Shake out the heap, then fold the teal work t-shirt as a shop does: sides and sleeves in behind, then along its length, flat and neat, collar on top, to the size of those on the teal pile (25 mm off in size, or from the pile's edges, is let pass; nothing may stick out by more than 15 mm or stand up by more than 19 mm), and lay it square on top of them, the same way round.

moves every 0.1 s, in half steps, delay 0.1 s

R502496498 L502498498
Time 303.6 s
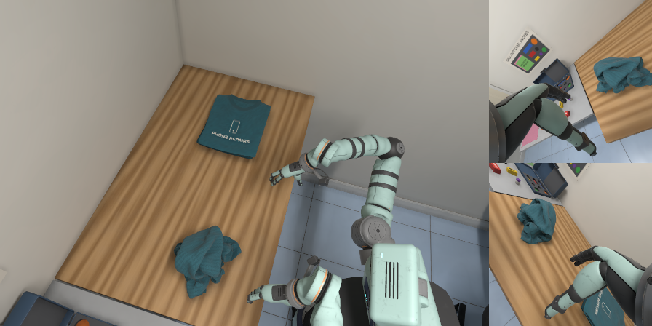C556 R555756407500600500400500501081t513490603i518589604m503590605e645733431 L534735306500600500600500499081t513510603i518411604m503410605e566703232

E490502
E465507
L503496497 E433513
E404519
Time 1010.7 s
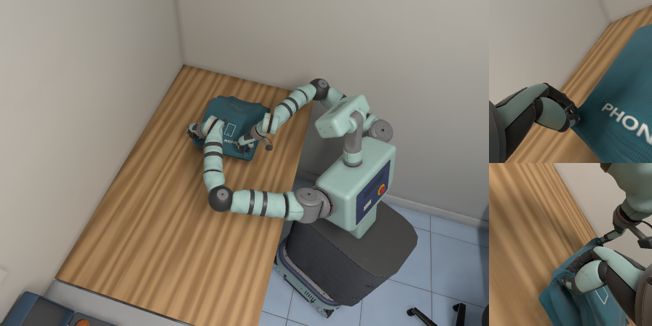C556 R521791466508600505400508505001t514536602i516550605m504550605e595746514 L467791482496600509584508447000t513466603i518453605m504453605e499760391

R501516496 L501518496
R501516496 L501516496
R501516496 L501514496
R503514497 L503512497
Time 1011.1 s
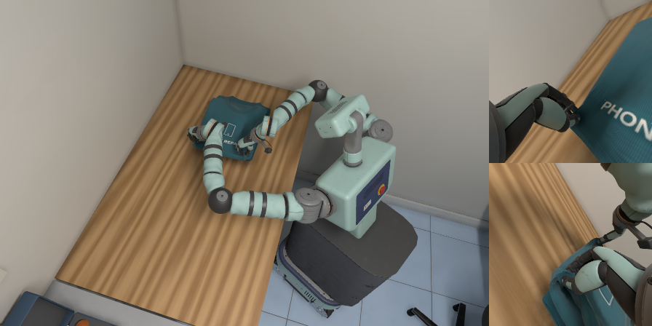C556 R520796465508600505400508505001t514536602i516550605m504550605e594748514 L467796481496600509584508447000t513466603i518453605m504453605e499761390

R503514500 L504512499
R503514500t501513495 L504512499
Rt501512495i500487495 L504506499t501488496i499509497m500504498
Rt501511495i501488496 Lt500499499i500502499m500499499
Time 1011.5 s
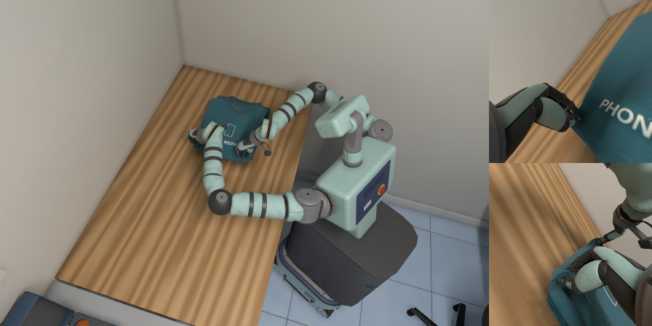C556 R520799465508600505400508504001t514536603i516550605m504550605e594750514 L467799481496600509584508447001t513466603i518453605m504453605e499763389

Rt500507497i501491497m500497499 Lt500505501i500497500m500496500
Rt499498500i501496499m500499500 Lt500506501i500496500
Rt498493502i500501500m500501501 Lt500506502i500496501m500497501
Rt498491502i500503500m500503500 Lt500506501i500496501m500497501
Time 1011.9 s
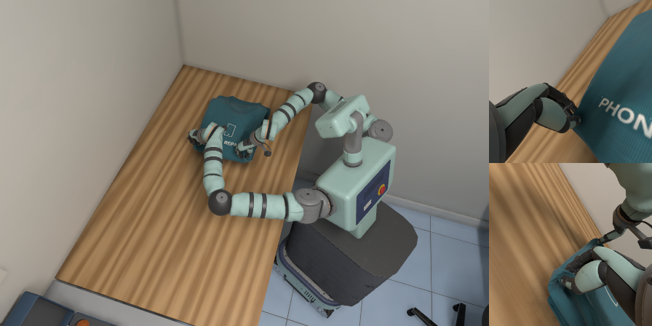C556 R520799465508600505400508504003t514534603i518549605m504549605e594750514 L467799480496600509584508447009t513471604i518450605m503449605e499763389

R506498500t499490501i500505500m500505500 L501496501m500497500
R508496500t500495501i500502500m500502500 L497496503t500502500m500498500
R508496500t500495500i500504500m500505500 L497496503t500503500i500496500m500496500e500498508
R508496500t500498500i500502500m500502500 L497496503t500501500i500498500m500498500
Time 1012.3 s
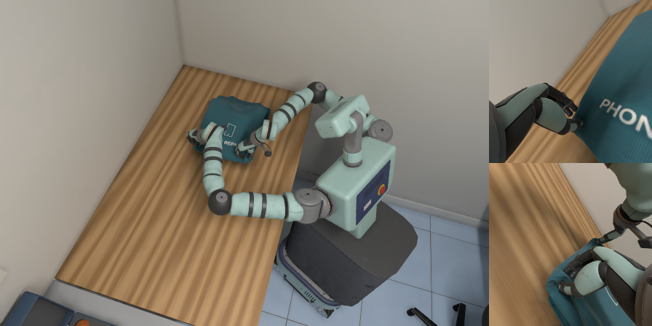C556 R521799465508600505400508504016t513525605i518553605m504553605e594750515 L466799481496600509584508447016t513475605i518447606m503447605e499762390

R510496499t500495500i500506500m500506500 L497496503t500505500i500495500m500495500
R510496499t500498500i500502500m500502500 L499496504t500502500i500499500m500499500
R510496499t500494500i500506500m500506500 L499496504t500506500i500494500m500494500
R510496499t500498500i500502500m500502500 L497496503t500501500i500499500m500499500
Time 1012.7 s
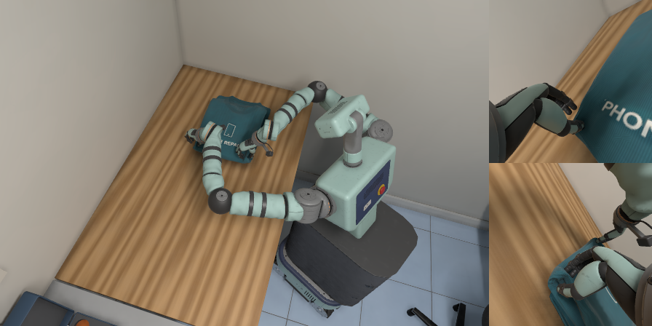C556 R522799465508600505400507505024t512521605i518558605m504558605e595749515 L465799482496600509584508447023t513479605i518443606m503443605e499762391

R508496500t500493500i500506500m500506500 L497496503t500506500i500494500m500494500
R508498500t500498500i500501500m500501500 L497496503t500501500i500499500m500499500
R510498499t500493500i500506500m500506500 L499494504t500506500i500494500m500494500
R510496499t500498500i500501500m500501500 L499494504t500501500i500499500m500499500
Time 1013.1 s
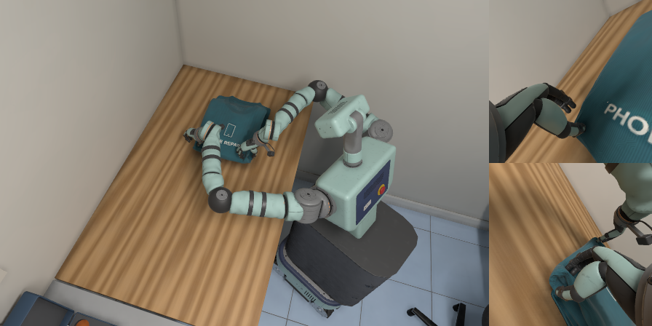C556 R524799465508600505400508504033t512516605i518562605m504562605e595749516 L464799482496600509584508447032t513483605i518438606m503438605e499762392

R508496500t500493500i500507500m500506500 L497496503t500506500i500494500m500494500
R508494500m500505500 L497494503t500506500i500494500m500494500
R507484501 L500482503
R506470503 L503470503
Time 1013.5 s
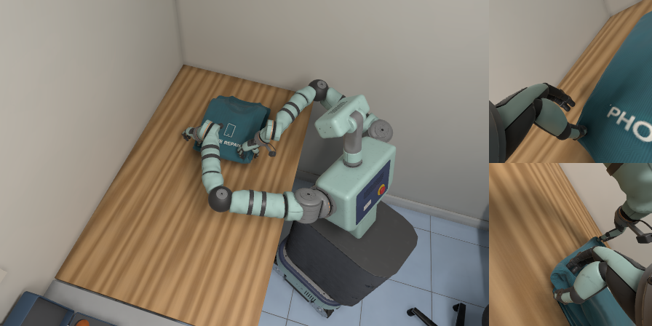C556 R525799465508600505400508505044t512511605i518568606m504568605e596748517 L463799483496600509584508447043t513488605i518433606m503433605e499763393

R506464503 L504466501
R507464504 L510464504
R518460519 L537458512
R531452534 L566452519
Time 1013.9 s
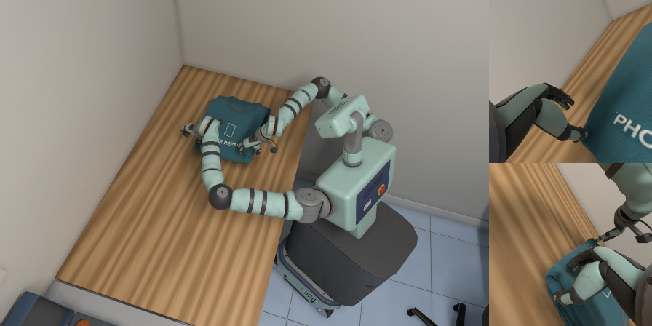C556 R526792466508600505400508504048t512509605i518570605m504569605e598743518 L464792484496600509584508447048t512491605i518431606m503430605e500759395

R538448539 L579448521
R536454537 L576452518
R522470520 L547470510500500500500
R508488506
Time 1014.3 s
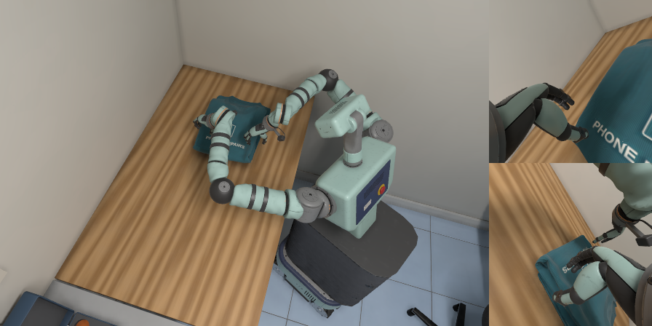C556 R533782474507600505400507504048t512509605i518570605m504569605e606738524 L480782488495599509584509447048t512491605i518431606m503430605e500754398

hold
L501498499
B500500499
B501499490
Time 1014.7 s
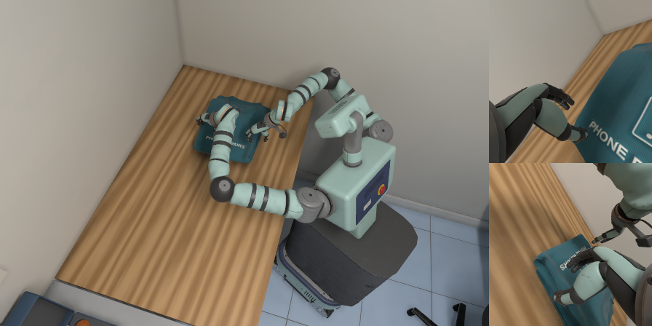C556 R533782474508600505400508504048t512509605i518570605m504569605e606738524 L480782488496599509584509447048t512491605i518431606m503430605e500754398

B501496473
R503498503 B502494456
B503493445
B503492442
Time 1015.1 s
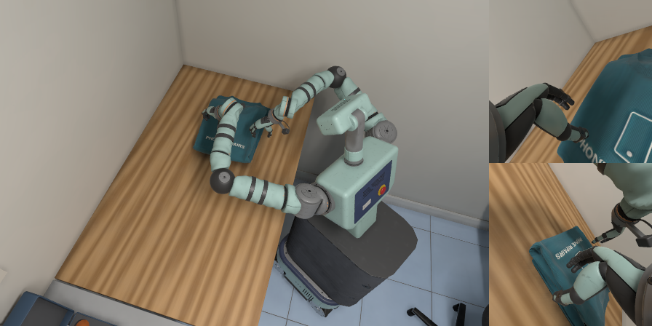C556 R541782486508600505401508514048t512509605i518570605m504569605e621738530 L490782506497599510578509439048t512491605i518431606m503430605e501754418

B503492445
B502494456
B501496472
hold
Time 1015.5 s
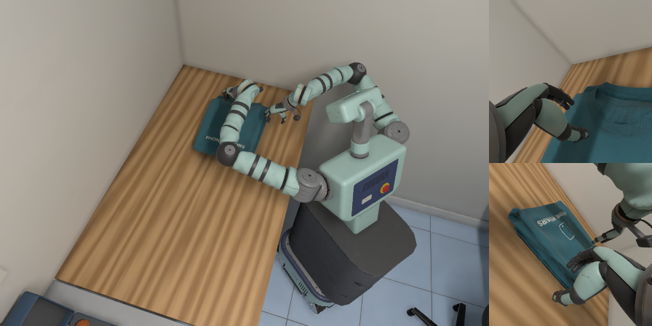C556 R555782503509600503405507529048t512509605i518570605m504569605e639738534 L508782531498600510568509427048t513491605i518431606m503430605e505754438

hold
hold
hold
hold
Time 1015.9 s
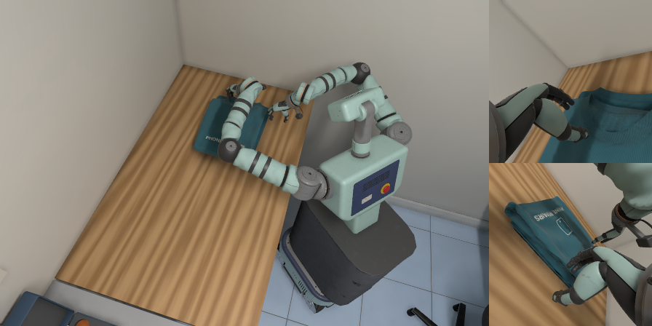C556 R556782504509600503405508530048t512509605i518570605m504569605e639738534 L508782531498599510568509427048t512491605i518431606m503430605e505754439

R486508527502486508500m500501500 L468508514498494492500t500501500i500499500m500499500
R467518552505474515500t501498500i500502500m500502500 L433518527498488485500t500502500i500498500m500498500
R459526562504470516500 L419524533497488482500
R459526562504468516500t500498500i500502500m500502500 L418524532497486482500t500502500i500498500m500498500
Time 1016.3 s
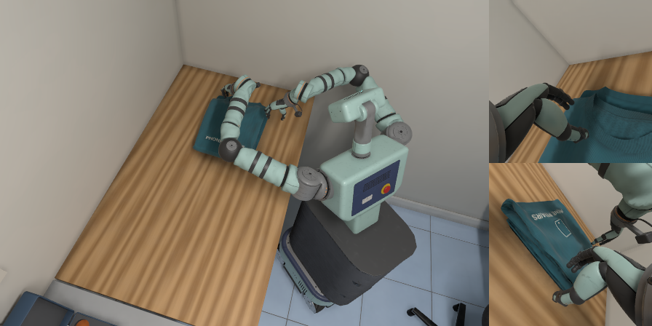C556 R550785511502600506402501517050t512508605i518570605m504571605e640749538 L499785535506599508572502431050t512492605i518429606m503429605e506757443

R460522560505468519500t500498500i500502500m500502500 L419522531497486482500
R464520556505470519500 L425518528499488483500
R481512535504482512500 L456512516501492491500
hold
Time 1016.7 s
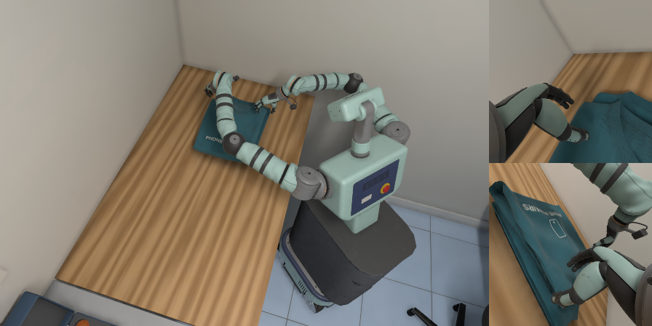C556 R542790523489599507401489496053t513506605i518572605m504572605e640760540 L483790542518598507577490437053t512493605i518428606m503428605e510760452

hold
hold
hold
hold
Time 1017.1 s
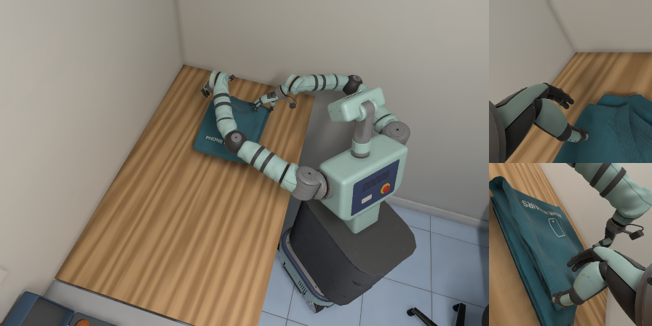C556 R541790524487599508401487494054t513506605i518573605m504573605e640762540 L481790542519598508578490438053t512493605i518428606m503428605e511760453

hold
R503498499 L504496500
hold
hold
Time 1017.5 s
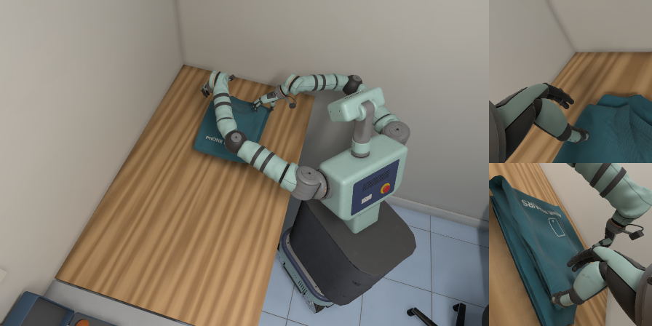C556 R541791525487599508401487494054t513506605i518573605m504573605e640762540 L481791543519598508578490438053t512493605i518428606m503428605e511760454

hold
R504510498t500502500i499499500m500499500 L502512492
R505526496t500507500i499495500m500497500 L502528489
R505532496t500501500i500499500m500499500 L500532488
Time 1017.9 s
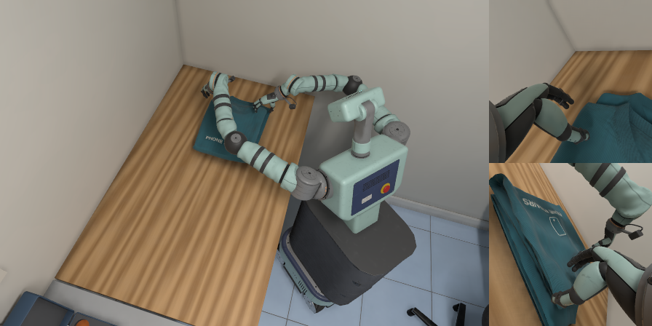C556 R541793525487599508401487494053t513507605i518572605m504572605e640762540 L481793542519598507578490438053t512493605i518428606m503428605e511761453

R505530496t500508500i500494500m500496500 L498528487
R505524496t500498500i500501500m500499500 L501520491
R504516498 L505514496
R503512499m500501500 L504512498
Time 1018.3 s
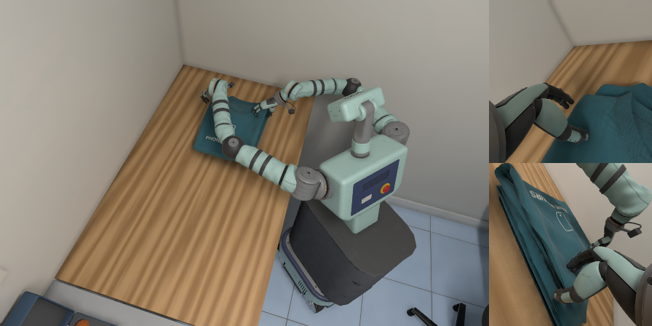C556 R541800524487599508401487494047t513510605i518570606m504570605e641767541 L481800540519598508578490438053t512493605i518428606m503428605e509765450

R503510499t500500499i500499500m500499500 L504512498t500500499i500501500m500502500
R501506498t500501500m500499500 Lt500499500i500500499m500501500
R499500497t500502500i500498500m500497500 L507498497t501493500i500504500m500504500
R498498499t500503500m500499500 L508498495t500497500i500502500m500503500
